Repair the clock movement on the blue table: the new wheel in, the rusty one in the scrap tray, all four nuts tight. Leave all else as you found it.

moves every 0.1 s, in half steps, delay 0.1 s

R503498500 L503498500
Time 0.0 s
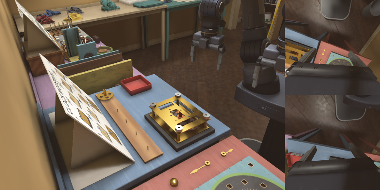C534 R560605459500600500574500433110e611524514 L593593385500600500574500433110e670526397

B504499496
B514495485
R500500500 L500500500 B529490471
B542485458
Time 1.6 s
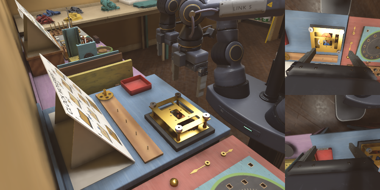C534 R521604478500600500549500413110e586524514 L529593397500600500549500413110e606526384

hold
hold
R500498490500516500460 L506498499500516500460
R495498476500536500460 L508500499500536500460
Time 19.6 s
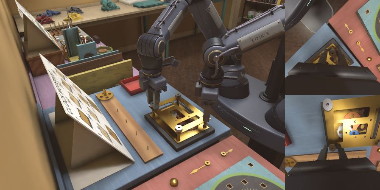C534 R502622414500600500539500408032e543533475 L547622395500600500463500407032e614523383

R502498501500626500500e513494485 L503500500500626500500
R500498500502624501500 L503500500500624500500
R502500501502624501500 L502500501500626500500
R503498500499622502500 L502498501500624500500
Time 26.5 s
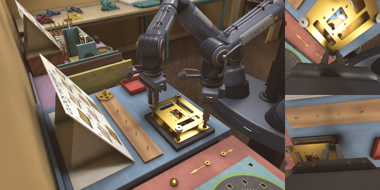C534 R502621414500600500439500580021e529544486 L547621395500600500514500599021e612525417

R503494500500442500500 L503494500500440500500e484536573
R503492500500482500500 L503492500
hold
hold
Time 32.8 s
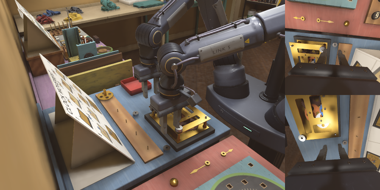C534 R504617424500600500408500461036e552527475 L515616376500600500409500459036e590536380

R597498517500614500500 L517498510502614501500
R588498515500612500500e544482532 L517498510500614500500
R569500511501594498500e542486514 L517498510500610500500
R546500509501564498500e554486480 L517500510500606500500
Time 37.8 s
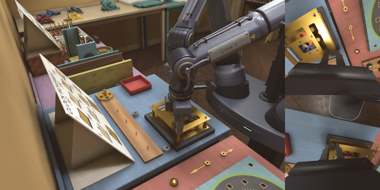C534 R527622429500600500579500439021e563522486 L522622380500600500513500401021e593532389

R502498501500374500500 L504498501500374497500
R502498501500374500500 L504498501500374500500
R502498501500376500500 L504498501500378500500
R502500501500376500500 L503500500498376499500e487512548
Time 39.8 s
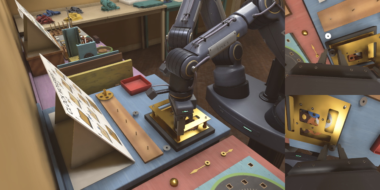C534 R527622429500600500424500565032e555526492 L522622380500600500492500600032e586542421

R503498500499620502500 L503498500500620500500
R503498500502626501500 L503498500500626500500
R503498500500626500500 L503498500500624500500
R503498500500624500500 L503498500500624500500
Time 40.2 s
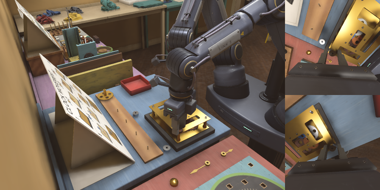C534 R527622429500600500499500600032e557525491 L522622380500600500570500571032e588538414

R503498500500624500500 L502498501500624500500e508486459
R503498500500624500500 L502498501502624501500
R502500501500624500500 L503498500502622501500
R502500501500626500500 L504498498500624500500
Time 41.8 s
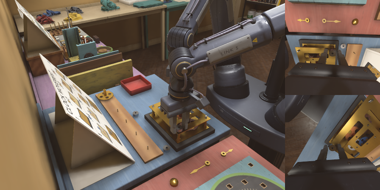C534 R527622429500600500458500409032e567521482 L522622380500600500406500465032e594533380

R502498501500624500500 L503498500500624500500
R502498501500622500500 L502498501500622500500
R502498501500622500500 L502500501500622500500
R503498500502622501500 L500500500500622500500e499510474
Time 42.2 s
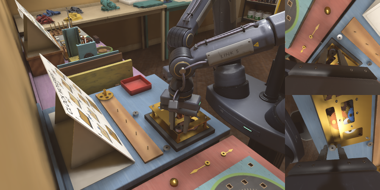C534 R527622429501600500403500475032e571521479 L522622380500600500414500551032e595535373

R503500500502626501500 L503498500500626500500
R502500501500618500500e539500454 L502498501502618501500
R502498501499574502500 L502500501502574501500
hold
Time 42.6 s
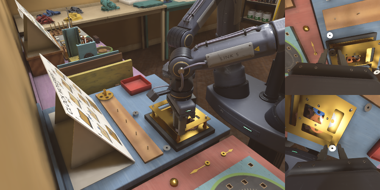C534 R527622429500600500418500557032e576520472 L522622380500600500482500598032e595537367

R500500503500504500500
L502498501500500500500
hold
R503498500
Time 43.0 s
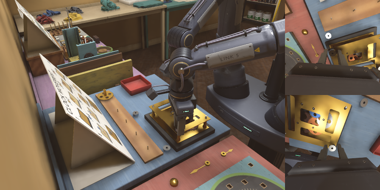C534 R527622429500600500421500561032e578520470 L522622380500600500487500599032e595538366

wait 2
R502498501500500500468 L502498501499500502468
hold
L502498501500500500500
hold
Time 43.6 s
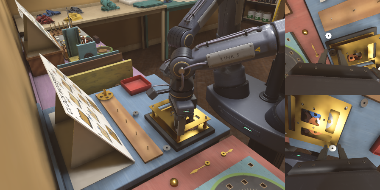C534 R527622429500600500421500561031e578520470 L522622380500600500487500599032e595538366

hold
hold
R502500501500472500500 L502500501500472500500
R502500501500424500500 L502500501500426500500
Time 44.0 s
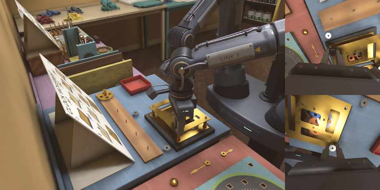C534 R527622429500600500421500561021e578520470 L522622380500600500487500599021e595538366

R502500501500390500500 L502500501500390500500
R502500501500378500500 L502500501500378500500
R502500501500376500500 L502500501500374500500
R502500501500374500500 L502500501500374500500e497488538
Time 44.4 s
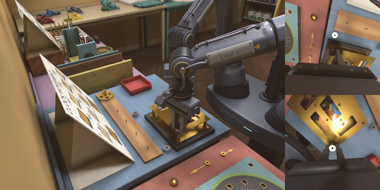C534 R527622429500600500400500498021e574520475 L522622380500600500428500569021e595536370

R502500501500374500500 L503500500500374500500
R502500501500376500500 L503500500500376500500
R502500501500376500500 L503500500500376500500
R502500501500376500500 L503500500500376500500
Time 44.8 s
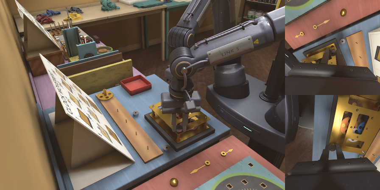C534 R527622429500600500440500420021e569521480 L522622380500600500401500486021e595533378

R502500501500376500500 L503500500501376498500
R502500501500376500500 L503500500501376498500
R502500501500376500500 L503500500500376500500e492498541
R502500501500374500500 L503500500501374498500
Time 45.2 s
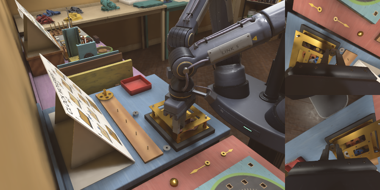C534 R527622429500600500524500403021e566522484 L522622380500600500448500415021e594532384

R502500501500374500500 L503500500501374498500
R502500501500374500500 L503500500500374497500
R502500501500374500500 L503500500500374497500
R502500501500378500500 L503500500500376500500
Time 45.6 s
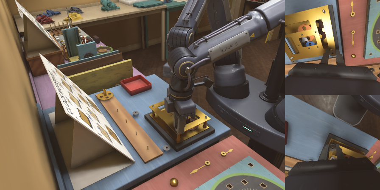C534 R527622429500600500591500459021e563523486 L522622380500600500536500407021e593532393

R502500501500376500500 L503500500500376500500e490506547
R502500501500374500500 L503500500498376499500
R502500501500374500500 L503500500498374499500
R502500501500376500500e493504502 L503500500498376499500
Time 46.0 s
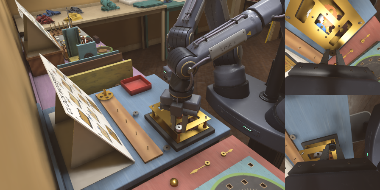C534 R527622429500600500589500545021e560524488 L522622380500600500595500469021e591533402

R502500501500376500500 L503500500498376499500
R502500501500374500500 L503500500500374500500
R502500501500376500500 L503500500500376500500
R502500501500374500500 L503500500498376499500
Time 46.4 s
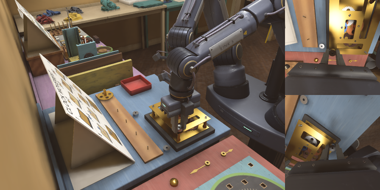C534 R527622429500600500520500598021e558524490 L522622380499600500583500555021e589536410

R502500501500376500500 L503500500500376497500e481528546
R502500501500376500500 L503500500498376499500
R502500501500402500514 L503500500500404500515
R502500501500448500511 L503500500500448500511
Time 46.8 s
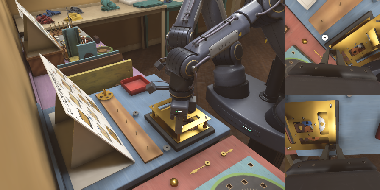C534 R527622429500600500436500577021e556526492 L522621380500600500509500600021e586541419

hold
hold
hold
hold
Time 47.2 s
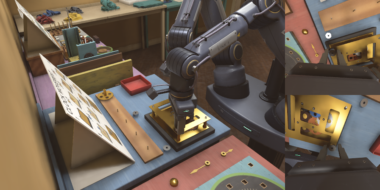C534 R527622429500600500420500561033e555526492 L522622380500600500486500599034e586542421

R503498500499528502500 L500500500500528500500
R503498500499574502500 L502500501500576500500
R503498500500610500500 L503498500500610500500
R501498498500624500500 L503498500500624500500e513478462
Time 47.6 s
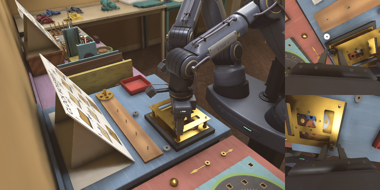C534 R527622429500600500437500577032e556525492 L522622381500600500510500600032e586541419

R501498498500624500500 L501498498500624500500
R503498500500626500500 L503498500500626500500
R503498500500622500500 L503498500502622501500
R503498500500624500500 L503498502502624501500
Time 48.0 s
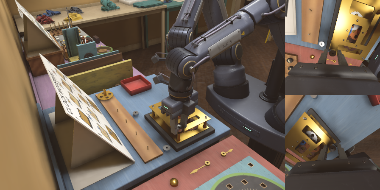C534 R527622429500600500521500598032e558524490 L522622380500600500584500554032e589536410

R503500500500624500500 L503498500500624500500e508490462
R503500500500626500500 L503498500500626500500
R502498501500624500500 L502498501500624500500
R502498501500626500500e515494483 L502498501502624501500
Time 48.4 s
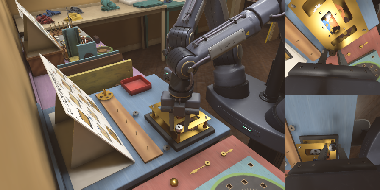C534 R527622429500600500589500545032e560524488 L522622380500600500595500469032e591533402

R503498500500626500500 L502498501500624500500
R503498500500624500500 L503498500500624500500
R503498500500626500500 L503500500500626500500
R502500501500624500500 L501500498500624500500
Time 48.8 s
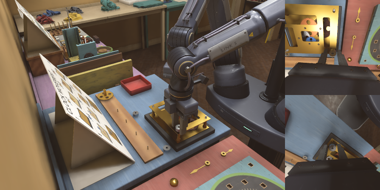C534 R527622429500600500591500458032e563522486 L522622381500600500535500406032e593532392

R503500500500624500500 L503500500500624500500e502504467
R503500500500626500500 L502498501500626500500
R503498500500624500500 L502498501500624500500
R502498501500624500500 L501498498502624501500
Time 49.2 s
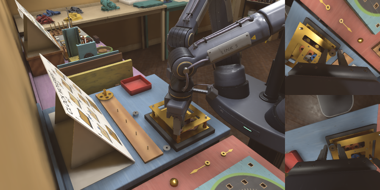C534 R527622429500600500524500403032e566522483 L522622380500600500448500415032e594532385

R500498500500626500500 L503498500502626501500
R501498498500622500500 L503498500500622500500
R502498501500626500500e522496477 L502498501500626500500e499508474
R503500502500626500500 L502500501500626500500
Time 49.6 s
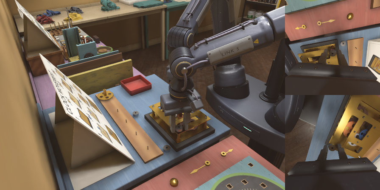C534 R527622429500600500440500420032e569521480 L522622380500600500401500486032e595534377

R504500501499626502500 L502500501499626502500
R503500500499624502500 L502498501499624502500
R502498501500626500500 L502498501500626500500
R502498501500624500500e531500458 L503498500500624500500
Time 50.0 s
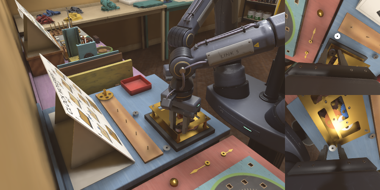C534 R527622429500600500400500498032e574520476 L522622380500600499428500570032e595536371

R502498501500596500500e537502453 L503500500500596500500
R503498500500550500500 L503498500502550501500
R502498501500514500500 L502498501500514500500
L500498503
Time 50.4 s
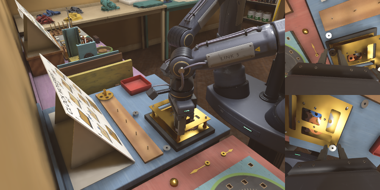C534 R528622429500600500420500560032e580520469 L522622380500600500486500599032e595538366

R502500501
R503500500500498500468 L502500501500498500468
hold
R502498501
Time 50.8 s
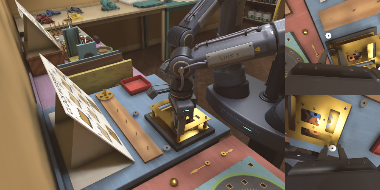C534 R527622429500600500420500561032e580520468 L522622380500600500487500599032e595538366

hold
hold
hold
R502498501500474500500 L502498501502474501500
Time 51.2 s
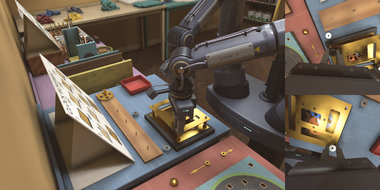C534 R527622429500600500420500560021e580520468 L522622380500600500486500599021e595538366

R502498501500426500500 L502498501500426500500
R502498501500390500500 L502498501500390500500
R502498501500378500500 L502498501500378500500
R502498501500374500500 L502498501500374500500e498488536
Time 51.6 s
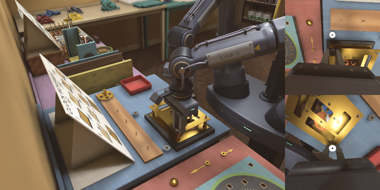C534 R527622429500600500402500520021e577520472 L522622380500600500445500583021e595536369

R502498501500376500500 L502498501500376500500
R502498501500376500500 L503498500500374500500
R502498501500376500500 L503498500500376500500
R502498501500376500500 L503498500500376500500
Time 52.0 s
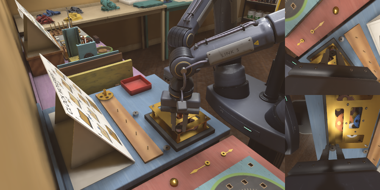C534 R527622429500600500423500436021e571521478 L522622380500600500400500509021e595534376

R502498501500376500500 L503498500500378500500
R502498501500374500500 L503498500500374500500
R502498501500376500500 L503498500500374500500e492496541
R502498501500376500500 L503498500501376498500
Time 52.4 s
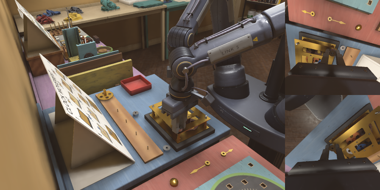C534 R527622429500600500503500400021e567521482 L522622380500600500431500428021e595533382

R502498501500376500500 L503498500501378498500
R502498501500374500500 L503498500501374498500
R502498501500376500500 L503498500500376500500
R502498501500376500500 L503498500500376500500
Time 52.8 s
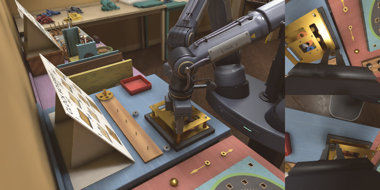C534 R527622429500600500580500440021e564522485 L522622380500600500513500401021e593532390

R502498501500376500500 L503498500501376498500e488506546
R502498501500378500500 L503500500501376498500
R502498501500376500500 L503500500498376499500
R502498501500376500500 L503500500498376499500
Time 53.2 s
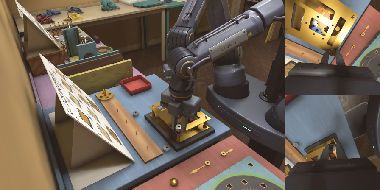C534 R527622429500600500597500525021e561523488 L522622380500600501586500449021e592533399

R502498501500376500500 L503500500500376500500
R502498501500374500500 L503500500500374500500
R502498501500374500500e493502502 L503500500498374499500
R502498501502376501500 L503500500500376500500
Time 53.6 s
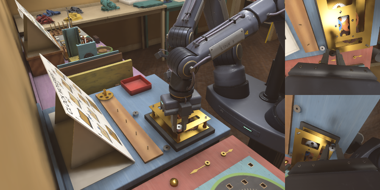C534 R527622429500600500541500591021e559524490 L522621380500600500594500535021e590535408

R502498501500374500500 L503500500500374500500
R502498501500374500500 L503500500501374498500e481530546
R502498501500374500500 L503500500501376498500
R502498501500402500514 L503500500498402499514
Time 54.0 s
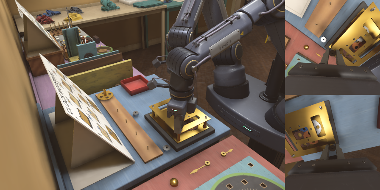C534 R527621429500600500455500589021e557525491 L522621380499600500531500595021e587539417

R502498501500448500511 L503500500498448499511
hold
hold
hold
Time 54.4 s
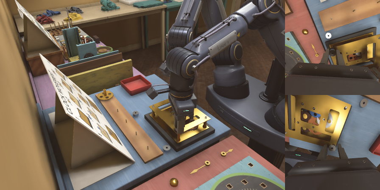C534 R527621429500600500420500560035e556526492 L522621380500600500486500599028e586542422

hold
R503500500500524500500 L502498501500524500500
R503500500500566500500 L502498501500566500500
R503498500502596501500 L501498498502596501500
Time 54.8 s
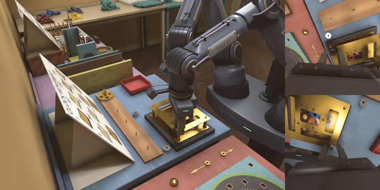C534 R527621429501600500424500565032e556526492 L522622381500600500493500600032e586542421

R503498500502606501500 L504498498502606501500
R501498498499586502468 L503498500500586500468
R503498500499546502500 L503498500500546500500
hold
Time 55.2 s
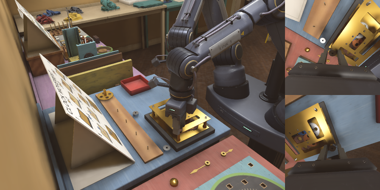C534 R527621429500600500482500598032e558525490 L522622380500600500557500582032e588538414

R502500501
hold
hold
R502500501500474500500 L502500501500474500500
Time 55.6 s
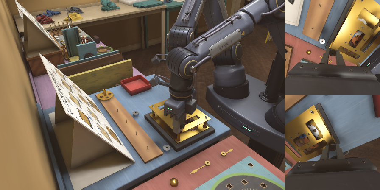C534 R527621429500600500487500599021e558525490 L522621380500600500561500579021e588537413

R502500501500426500500 L502500501500426500500e488518531
R502500501500392500500 L502500501500392500500
R502500501500378500500 L503500500498378499500
R502498501500402500500 L503498500500402500500
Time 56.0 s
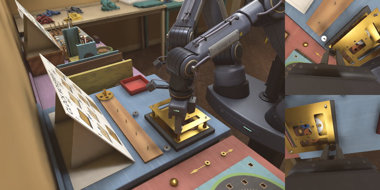C534 R527621429500600500446500584021e557525491 L522621380500600500521500598021e587540418

R502494501500450500500 L503494500500450500500
R502492501 L503492500
hold
hold
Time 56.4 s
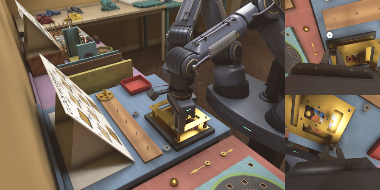C534 R527621429500600500414501552021e556526493 L522621380500600500477500597021e585542422

hold
R503490500
R503482500502504501500
R503478500502516501500
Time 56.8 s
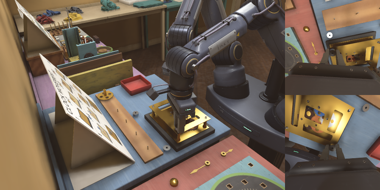C534 R527620429500600500415500552021e556526493 L522621380500600500477500597021e585542422

R500480500500534500500 L503496500
R493488500500566500500 L503490500
R480494500500592500500 L503484500500502500500
R460498503500608500500 L500480500500516500500
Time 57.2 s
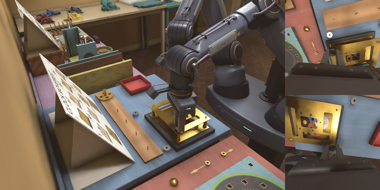C534 R526616429500600500438500578021e558525493 L522619380500600500477500597021e586542422

R440498503500614500500 L500480500500536500500
R424500506500618500500 L496486502500566500500
R414500506502618501500 L490494503500594500500e503488472
R408498507502618501500 L479498505502612501500e495494466
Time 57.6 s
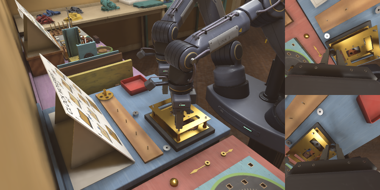C534 R512616430501600500516500599021e555526489 L521616381500600500511500599021e587540419

R406498506500618503500 L467500508502620501500
R408498507500616503500 L458498509502620501500
R411498507500618500500 L453498513499620502500
R416498506500620500500 L456498512500622503500
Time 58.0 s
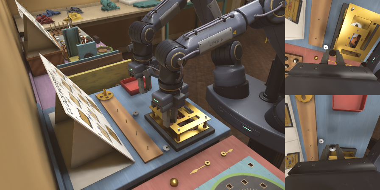C534 R493616431500600500585500553021e548529482 L513616382500600500583500556021e585539411

R429500505502620501500 L462500512502622501500
R450498503500618503500 L475498507500620500500
R472500502500616503500 L485500504500620500500e487508473
R489508502499614502500 L495508504502618501500e492504477
